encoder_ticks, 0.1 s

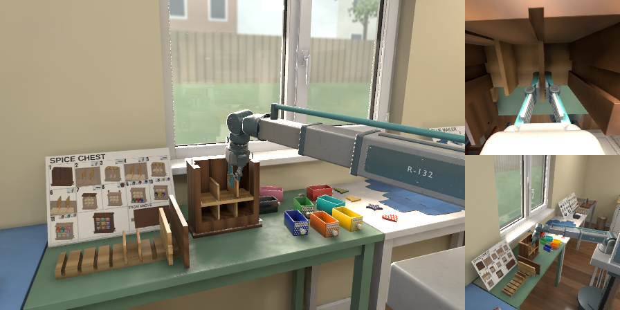R joints -25 95 129 129 -6 -79 23, 766 300 971, 29 1 -96, 3 -100 0, 7. Torso joints 640. Base. Camera -250 652 1318, 92 -31 -23, -32 -95 0
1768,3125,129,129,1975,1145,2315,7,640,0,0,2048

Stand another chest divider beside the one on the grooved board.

1770,3124,131,131,1976,1147,2314,0,640,0,0,2048
